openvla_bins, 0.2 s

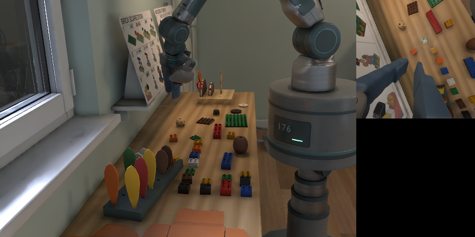R -10 -90 1398, 1 76 65, 60 51 -61, 19. Base. Camera 569, -4 -95 -31

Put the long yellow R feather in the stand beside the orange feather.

121 142 93 120 143 146 54 128 128 128
